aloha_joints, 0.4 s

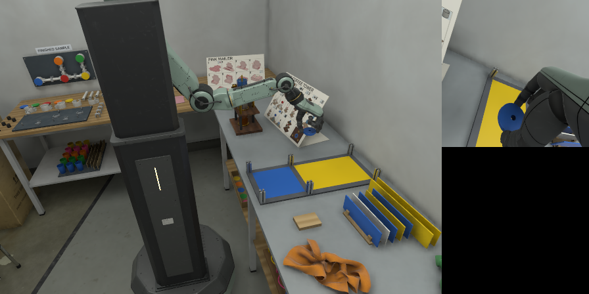R joints 99 28 75 -6 -67 9, -23 -680 205, 0 0 -100, -30 -96 0, 31, tips 19 23 148, 19 91 150, 8 54 76, -13 52 67. Torso joints 782. Base. Camera -1096 -129 885, 83 -11 -54, -18 -98 -7
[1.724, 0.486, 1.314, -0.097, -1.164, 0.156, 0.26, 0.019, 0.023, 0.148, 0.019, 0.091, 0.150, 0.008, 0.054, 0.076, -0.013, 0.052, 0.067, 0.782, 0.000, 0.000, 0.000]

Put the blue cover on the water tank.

[1.725, 0.486, 1.314, -0.095, -1.164, 0.154, 0.13, 0.020, 0.036, 0.146, 0.021, 0.079, 0.148, 0.008, 0.054, 0.076, -0.013, 0.052, 0.067, 0.782, 0.096, 0.000, -0.002]
